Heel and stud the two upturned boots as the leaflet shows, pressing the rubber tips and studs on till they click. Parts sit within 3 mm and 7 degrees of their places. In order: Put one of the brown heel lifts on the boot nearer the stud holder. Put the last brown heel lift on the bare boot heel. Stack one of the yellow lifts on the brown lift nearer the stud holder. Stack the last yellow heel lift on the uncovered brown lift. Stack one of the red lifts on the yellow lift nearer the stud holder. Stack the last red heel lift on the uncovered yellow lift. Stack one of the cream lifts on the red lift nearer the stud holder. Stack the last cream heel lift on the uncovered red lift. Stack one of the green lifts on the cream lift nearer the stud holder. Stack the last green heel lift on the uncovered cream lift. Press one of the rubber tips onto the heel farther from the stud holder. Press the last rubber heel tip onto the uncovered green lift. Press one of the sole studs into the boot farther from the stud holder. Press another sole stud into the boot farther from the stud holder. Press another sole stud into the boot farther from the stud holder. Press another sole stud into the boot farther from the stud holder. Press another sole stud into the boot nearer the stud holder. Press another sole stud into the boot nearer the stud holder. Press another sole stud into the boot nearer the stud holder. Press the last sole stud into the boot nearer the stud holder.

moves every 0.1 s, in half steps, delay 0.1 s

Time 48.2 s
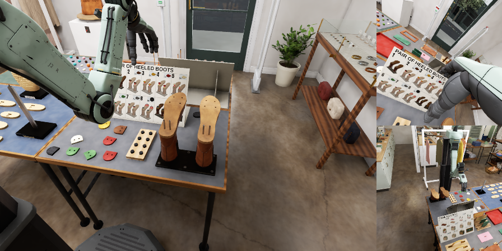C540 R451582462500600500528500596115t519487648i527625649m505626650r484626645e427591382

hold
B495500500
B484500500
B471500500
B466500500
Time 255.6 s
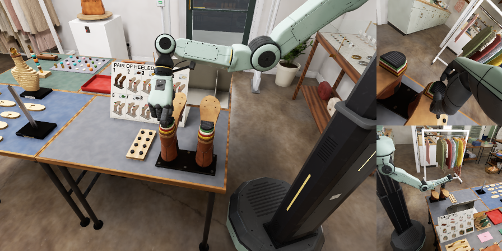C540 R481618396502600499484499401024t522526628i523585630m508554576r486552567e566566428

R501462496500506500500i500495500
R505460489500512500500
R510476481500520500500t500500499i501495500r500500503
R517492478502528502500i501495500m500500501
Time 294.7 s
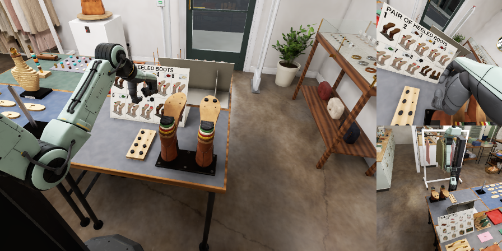C540 R453617426500600500551500586010t522536628i524577631m508552589r487548580e415591322

R459596483
R473598479
R495600476502502500500
R514596472502504500500
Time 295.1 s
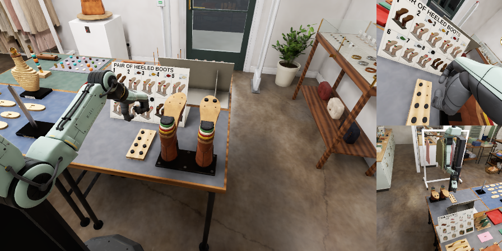C540 R443638423500600500551500586010t522536628i524577631m508552589r487548580e411593313

R528590470
R531580476500502500500
R522560485
R511538492
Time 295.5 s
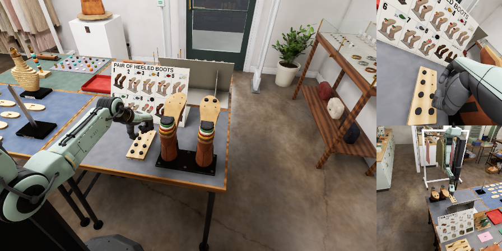C540 R448657417499600500553501585010t522536628i524577631m508552589r487548580e410594308

R506520497
R502508500
R500502500
hold
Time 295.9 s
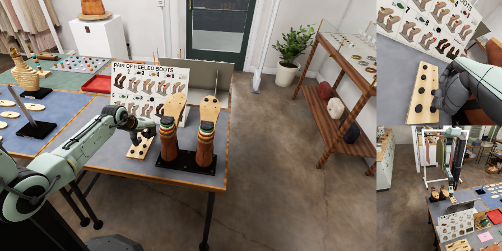C540 R450663416500600500553500585010t522536628i524577631m508552589r487548580e410594308

hold
hold
R502516500
R502534498
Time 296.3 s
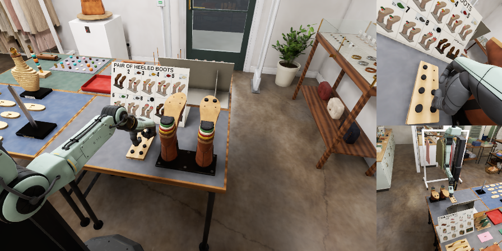C540 R450664416500600500553500585010t522536628i524577631m508552589r487548580e410594308

R502538500
R500532500
R500520500
R498510498
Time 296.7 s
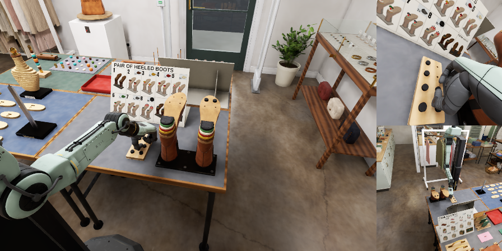C540 R450671416500600500553500585010t522536628i524577631m508552589r487548580e411594309

hold
hold
R500500500
Rt500503500i500496499
Rt500504500i500494499
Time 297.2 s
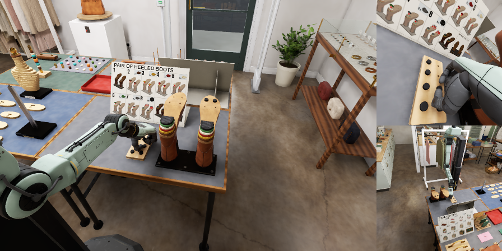C540 R450672416500600500553500585010t522536628i524577631m508552589r487548580e411594309

Rt500504500
Ri501495500
Rt500497500i500495500
Rt500497500i500498500
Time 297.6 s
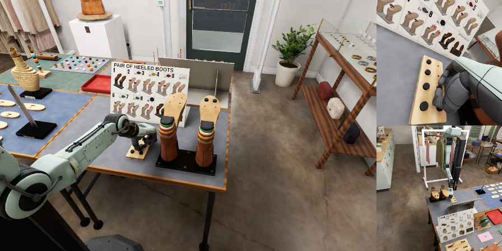C540 R450672416500600500553500585004t522539629i524570631m508552589r487548580e411594309

Rt500501499i500499499m500500499r500500499
Rt501507498i501496498m500500496r500500497
Rt501509497i501494497r500500496
Rm500500496
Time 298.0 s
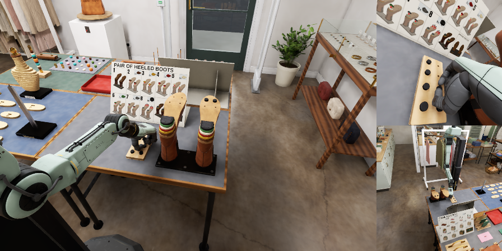C540 R450672416500600500553500585004t522538629i524569631m508552587r487548578e411594309

Ri502492496m500500496r500500497
Rt501509496m500500496r500500497
Ri501492496m500500496r500500497
Rm500500496r500501497
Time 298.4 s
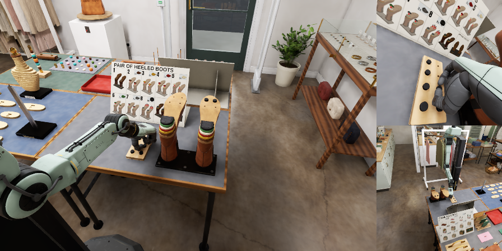C540 R450672416500600500553500585004t522538629i525569631m508552582r487548574e411594309

Rm500500496r500501497
R500500500
R500496500m500501497r500501497
R500492500
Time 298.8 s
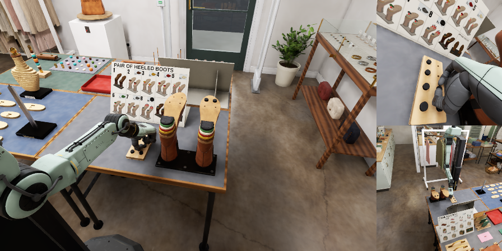C540 R450672416500600500553500585004t522538629i524569631m508553578r487549570e411594309

R500488500
R500484500r500502499
R500480498
R498468500
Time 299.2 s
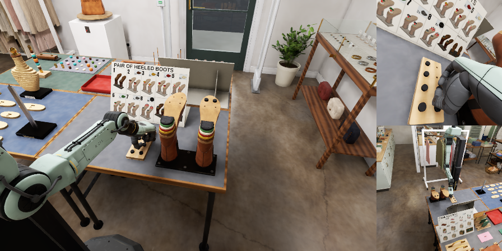C540 R450669416500600500553500585004t522538629i524569631m508553576r487551568e410594309

R493452505
R485442508
R477440511
R474440514
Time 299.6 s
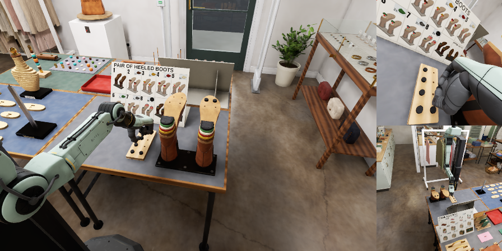C540 R447658417500600500553500585004t522538629i524569631m508553576r487552568e410594307

R476438515
R482438515500498500500
R488436514
R495434511
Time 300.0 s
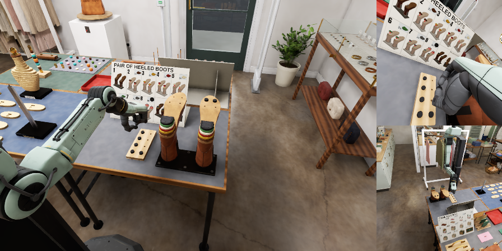C540 R443644420500600501553499585004t522538629i524569631m508553576r487552568e409594308

R505434509
R513436506
R521438505
R527438503
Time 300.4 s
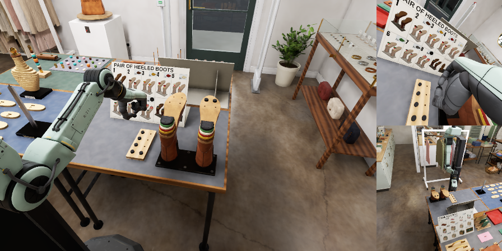C540 R444630422500600501553499585004t522538629i524569631m508553576r487552568e410594312

R531440502
R535442503
R540446501
R544450500
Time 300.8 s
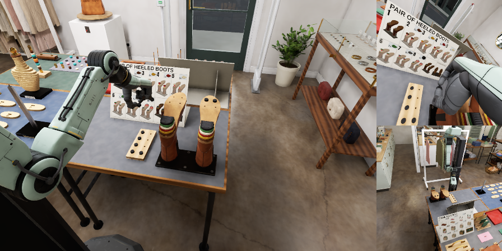C540 R451617423500600501553499585004t522538629i524569631m508553576r487552568e413592318

R549454502
R555460501
R559468500
R563476500
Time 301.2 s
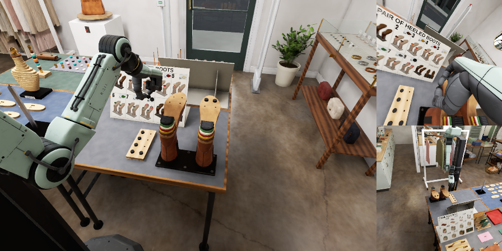C540 R463607423500600500553500585004t522538629i524569631m508553576r487552568e418590324

R564484500
R566490499
R566498499
R568500499
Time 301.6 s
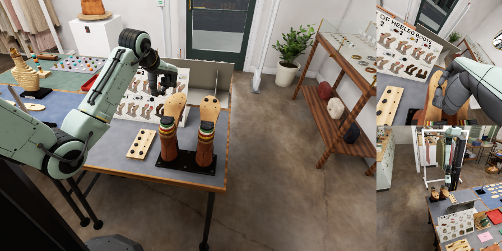C540 R477604423500600500553500585004t522538629i524569631m508553576r487552568e425588329

R568502497
R568504495500502498500
R566504495
R566504495
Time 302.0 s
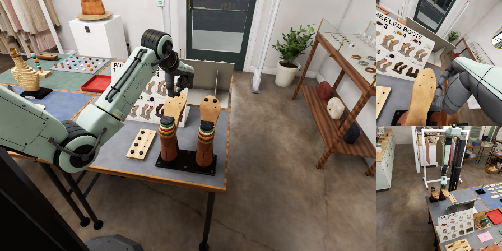C540 R492605422500600500553500585004t522538629i524569631m508553576r487552568e433585332

R566504497
R566506495
R568504495502502500500
R568504497
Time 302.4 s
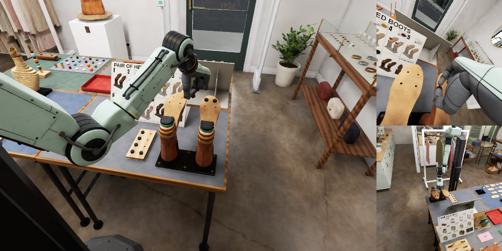C540 R507606421500600500553500585004t522538629i524569631m508553576r487552568e440581334

R566504497
R566508497
R564514496
R552520497
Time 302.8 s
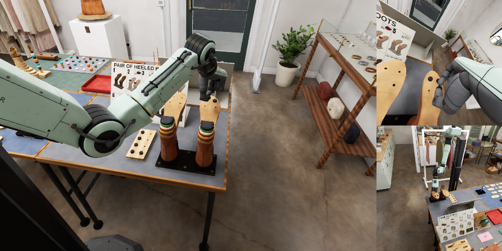C540 R522608421499600500554500584004t522538629i524569631m508553576r487552568e449577337

R536526497500502498500
R516524500
R504512499
hold
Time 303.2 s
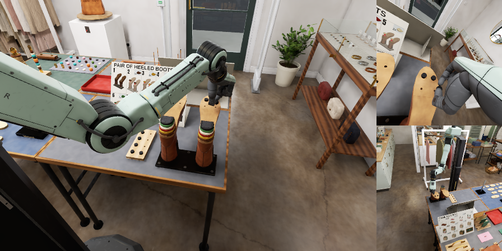C540 R529613421499600500554500584004t522538629i524569631m508553576r487552568e453574338

hold
hold
hold
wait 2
R496504501498500500500
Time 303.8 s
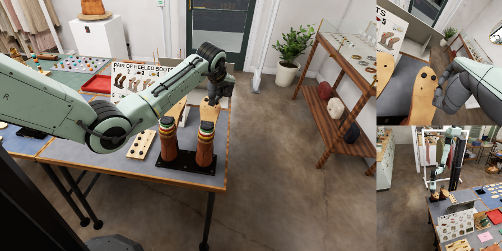C540 R529613421500600500554500584004t522538629i524569631m508553576r487552568e453574337

R494510503496500503500
R496512503
R500512502
R502508500
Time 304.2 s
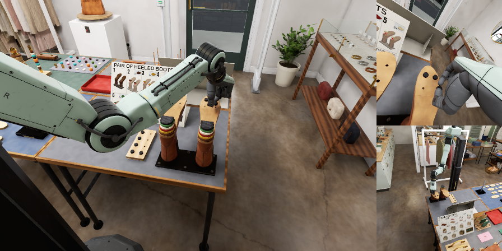C540 R528615421499600498554502584004t522538629i524569631m508553576r487552568e453574338

R502504500
R502502500
R502504500
hold
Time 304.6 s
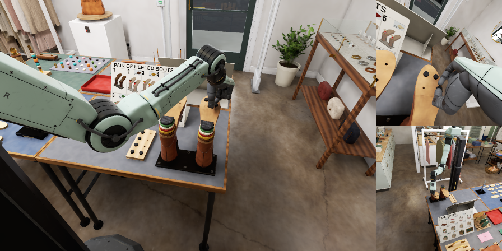C540 R528616421499600498554502584004t522538629i524569631m508553576r487552568e453574338

R500504500
R500504500
hold
R500502500
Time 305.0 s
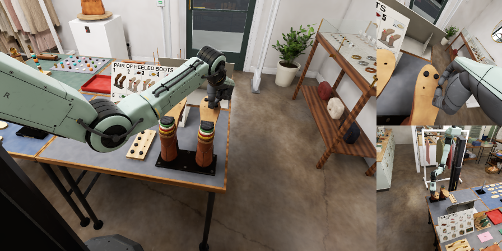C540 R528617421499600498554502584004t522538629i524569631m508553576r487552568e453574338

hold
hold
hold
R500502500
R500506500
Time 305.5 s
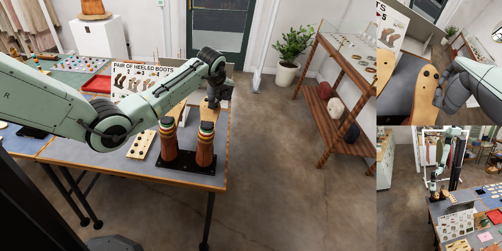C540 R528617421499600498554502584004t522538629i524569631m508553576r487552568e453574338

R500508500
R500508500
R500508500
hold
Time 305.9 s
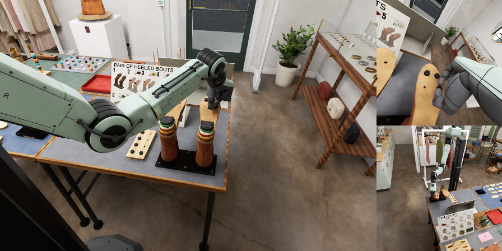C540 R528618421499600498554502584004t522538629i524569631m508553576r487552568e453574338

hold
R500504500t500507497i501494497
R500502500t500502499i500498499
R500498500t500499500i500501500
R500490500
R500480500t500499500i500502500
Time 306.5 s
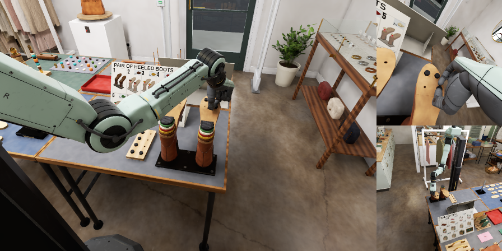C540 R528618421499600498554502584005t522538629i524569631m508553576r487552568e453574338

R498470498t500498500i500503500m500500501r500499501
R484462498500502500500t500496500i499507500m500499507r500498505
R465456497t500498500m500498509r500499506
R435464495500506500500t500500499m500499509r500499506
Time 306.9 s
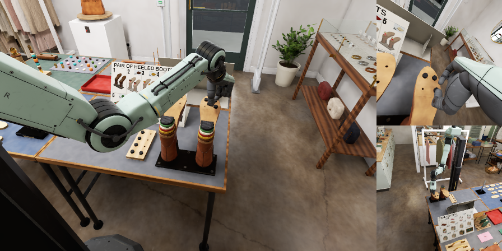C540 R527612421499600499555502584009t522535629i524573631m508553578r487551569e453574338

R410476492500510500500t500502500m500500507r500499506
R396488490500510500500r500498505
R394494492500510500500r500499504
R394496492500510502500
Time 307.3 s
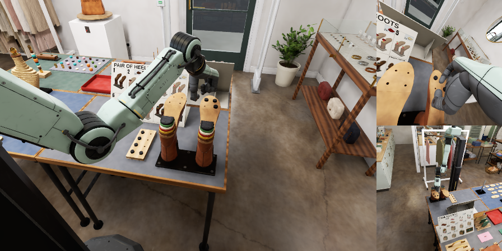C540 R509606419500600500560500580010t522536629i523577631m508552588r487549578e441581334

R394494492500508502500r500500501
R394494492500508502500m499500501
R394496492498510502500
R394500490498510500500
